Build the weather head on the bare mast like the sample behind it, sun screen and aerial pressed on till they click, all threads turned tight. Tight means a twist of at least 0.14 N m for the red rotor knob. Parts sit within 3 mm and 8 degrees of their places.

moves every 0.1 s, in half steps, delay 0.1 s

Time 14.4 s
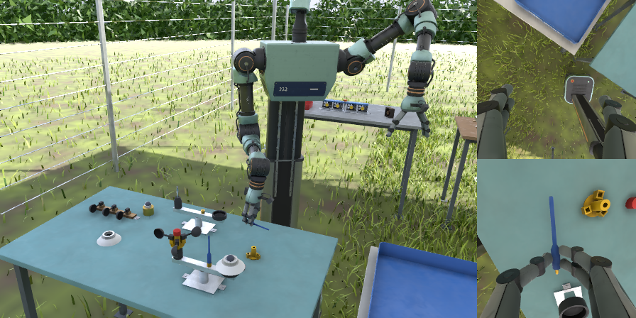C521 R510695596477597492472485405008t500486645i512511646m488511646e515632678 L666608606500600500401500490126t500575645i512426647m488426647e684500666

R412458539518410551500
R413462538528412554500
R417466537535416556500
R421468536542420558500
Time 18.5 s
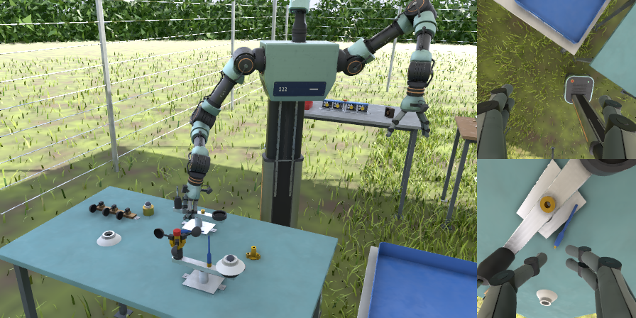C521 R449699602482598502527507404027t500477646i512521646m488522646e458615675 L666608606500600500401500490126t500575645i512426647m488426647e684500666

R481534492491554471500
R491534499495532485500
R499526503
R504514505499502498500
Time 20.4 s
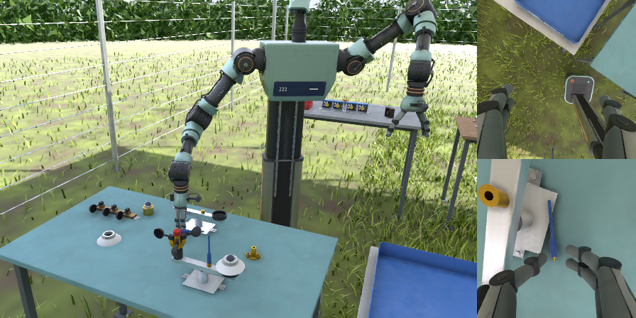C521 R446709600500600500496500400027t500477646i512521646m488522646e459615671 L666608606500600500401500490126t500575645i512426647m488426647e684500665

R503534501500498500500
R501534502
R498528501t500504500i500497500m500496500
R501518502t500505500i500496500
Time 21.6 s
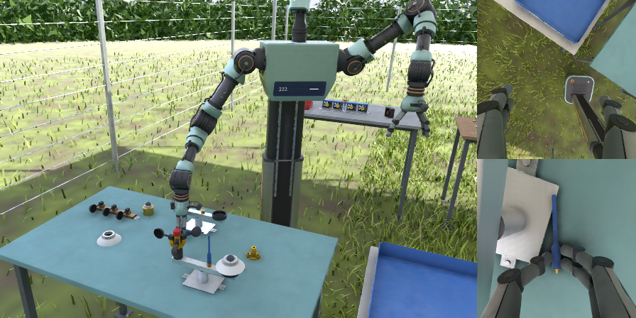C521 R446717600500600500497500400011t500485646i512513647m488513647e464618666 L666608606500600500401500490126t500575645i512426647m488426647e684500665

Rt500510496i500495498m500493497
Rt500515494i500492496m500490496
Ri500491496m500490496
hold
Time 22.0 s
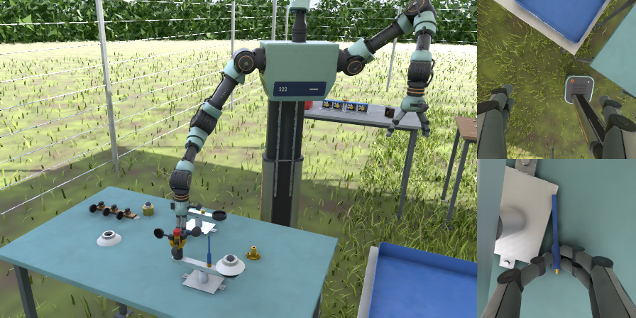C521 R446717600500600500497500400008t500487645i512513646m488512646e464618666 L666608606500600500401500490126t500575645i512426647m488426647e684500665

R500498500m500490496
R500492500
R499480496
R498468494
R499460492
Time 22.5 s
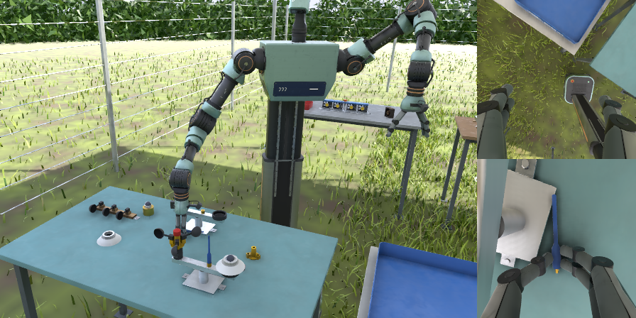C521 R446714599500600500497500400008t500487645i512513646m488512646e462617667 L666608605500600500401500490126t500575645i512426647m488426647e684500666

R501458489
R501464489
R500474494
R499486498
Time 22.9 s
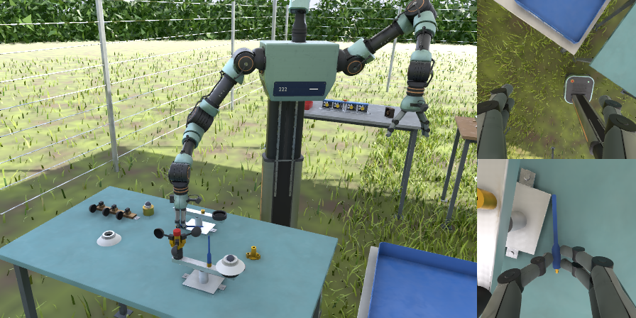C521 R446707597500600500497500400008t500487645i512513646m488512646e459615668 L666608606500600500401500490126t500575645i512426647m488426647e684500666

R500494500
hold
hold
R501492502
R501482502500498500500
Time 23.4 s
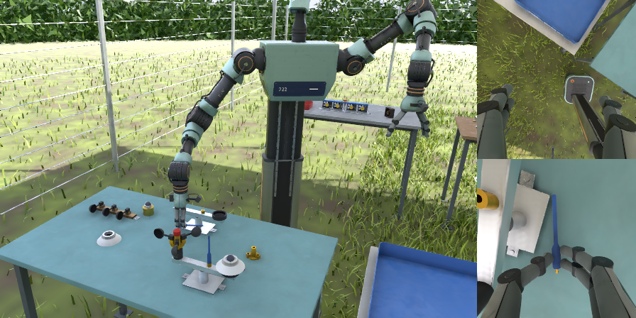C521 R446706596500600500497500400008t500487645i512513646m488512646e459615668 L666608606500600500401500490126t500575645i512426647m488426647e684500666

R506464505501494502500
R513444506501488502500
R531428513500464506500
R550424518502436512500
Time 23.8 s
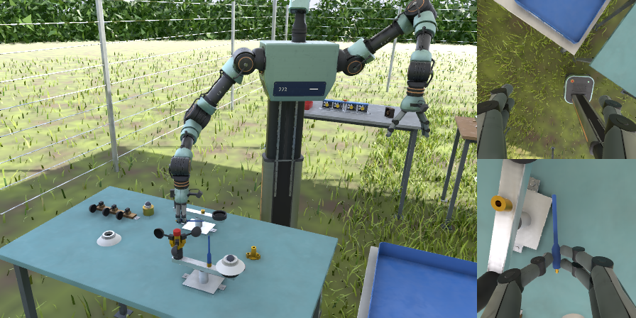C521 R448698597499600500503500400008t500487645i512513646m488512646e454611673 L666608606500600500401500490126t500575645i512426647m488426647e684500666

R559440519502412520500
R550462513500402527500
R539480504502398533500
R527488500505398541500
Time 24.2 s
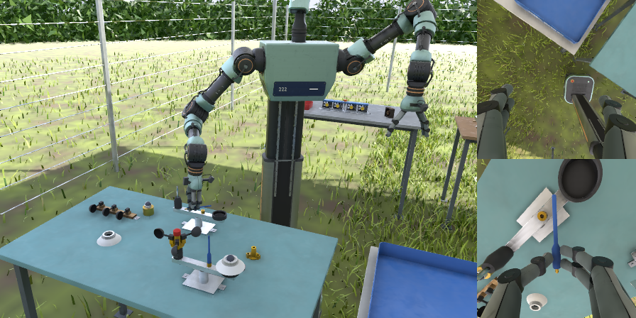C521 R459686600481598494569509428008t500487645i512513646m488512646e457613680 L666608606500600500401500490126t500575645i512426647m488426647e684500665

R514492498511404547500
R503492497514406552500
R496490501523414558500
R492488507531420564500
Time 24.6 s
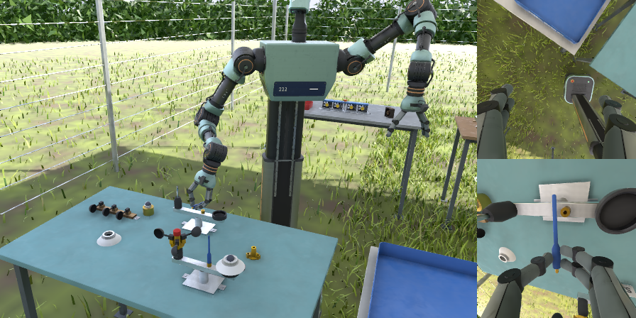C521 R460685599459589483590538479008t500487645i512513646m488512646e472622687 L666608606500600500401500490126t500575645i512426647m488426647e684500665

R492486513540428567500
R491484518547438567500
R495484523555444567500
R498482528560448569500
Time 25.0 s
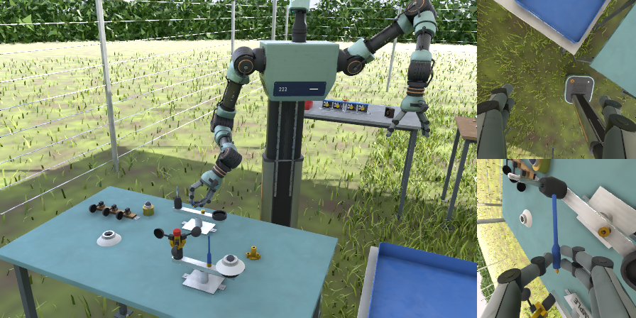C521 R458682601430569479560572536008t500487645i512513646m488512646e490628691 L666608606500600500401500490126t500575645i512426647m488426647e684500665

R507482529564454568500
R515484529566458567500
R525488526567458571500
R535494525566458569500
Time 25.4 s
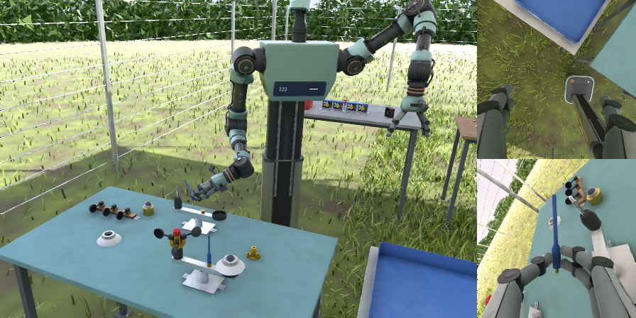C521 R461678607409535477500555583008t500487645i512513646m488512646e506629695 L666608606500600500401500490126t500575645i512426647m488426647e684500665

R543506522561458567500
R546520519556456564500
R534538521544458551500
R517550520529464537500
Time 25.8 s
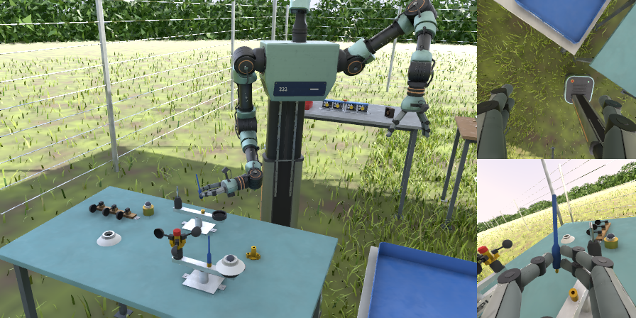C521 R469680610409509460462514591008t500487645i512513646m488512646e514628698 L666608606500600500401500490126t500575645i512426647m488426647e684500665

R495544516515476520500
R483528507507490508500
R484514503
hold
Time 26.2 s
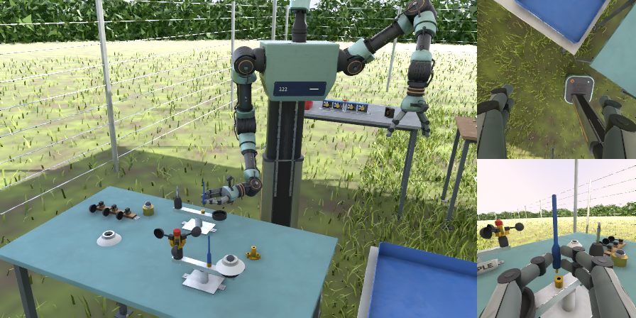C521 R469688613415502448448497585008t500487645i512513646m488512646e511629697 L666608606500600500401500490126t500575645i512426647m488426647e684500665

hold
hold
Rt500512495i500490496m500489496
hold
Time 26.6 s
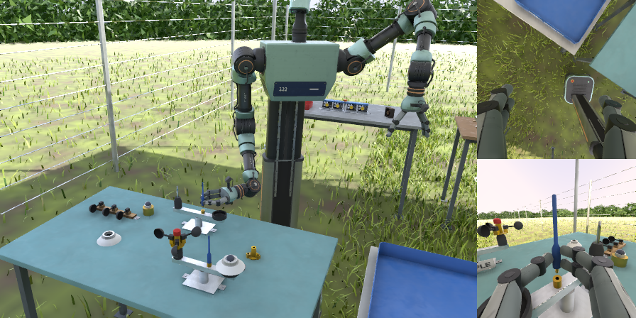C521 R469688613414502448448498586008t500487645i512513646m488512646e511629697 L666608606500600500401500490126t500575645i512426647m488426647e684500665

hold
hold
hold
R499502503499500498500
R499506503
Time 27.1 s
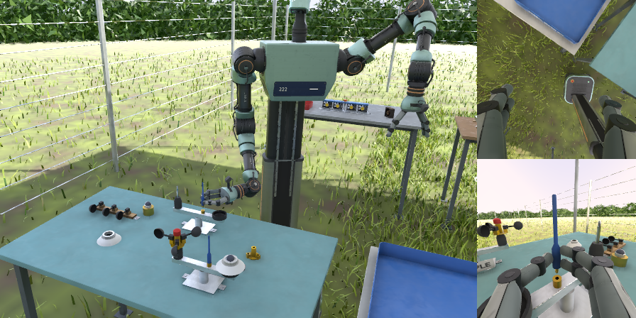C521 R469689613414503448448498586008t500487645i512513646m488512646e511629697 L666608606500600500401500490126t500575645i512426647m488426647e684500665

R499512503
R498516501499500498500
R498520501
R498518501
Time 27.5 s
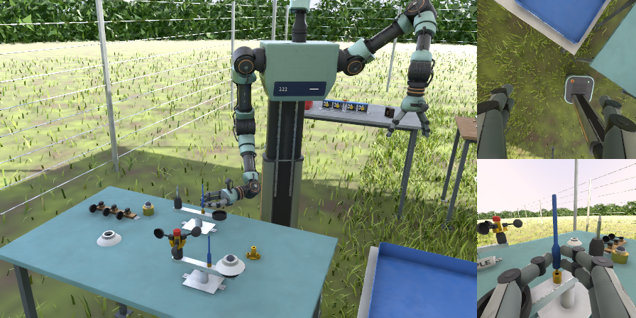C521 R468692613414503448448499586008t500487645i512513646m488512646e511630694 L666608606500600500401500490126t500575645i512426647m488426647e684500665

R500514500
R501510502
R499506503502500499500
hold
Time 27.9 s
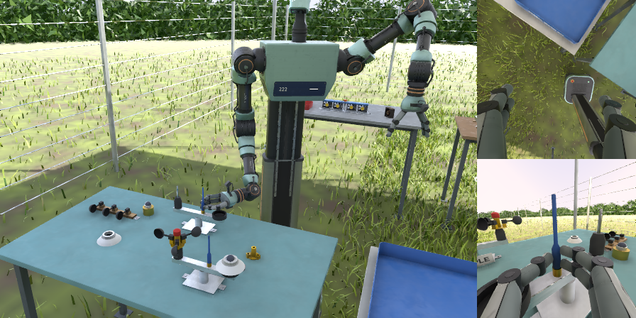C521 R468694613414503448448499586008t500487645i512513646m488512646e511630692 L666608606500600500401500490126t500575645i512426647m488426647e684500665

hold
hold
Rt500509497i500492497m500492497
R499500503t500503499i500497499m500497499
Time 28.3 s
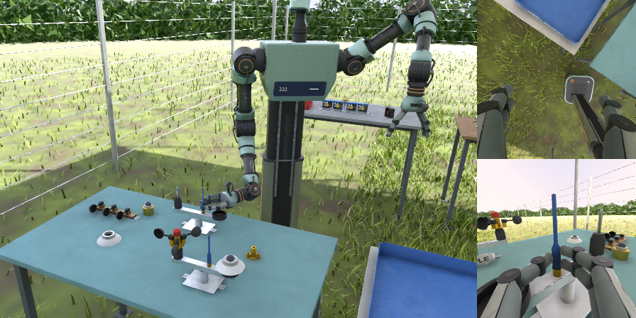C521 R468694613414504448448498586008t500487645i512513646m488512646e511630692 L666608606500600500401500490126t500575645i512426647m488426647e684500665

R499498503t500499500i500501500m500501500
Rt500498500i500502500m500502500
R498498501501500496500t500497500i500503500m500503500
R498498501505502490500t500496500i500504500m500504500
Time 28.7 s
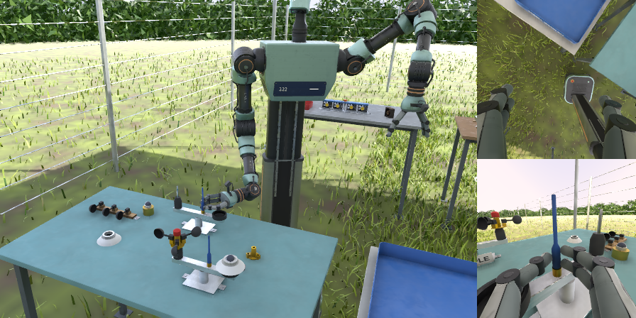C521 R468694612415506448448499586014t500483646i512515646m488515647e511630693 L666608606500600500401500490126t500575645i512426647m488426647e684500665

R497496499510508480500t500493500i500507500m500508500
R495492497516514470500
R494486494518524463500
R495486491518534458500
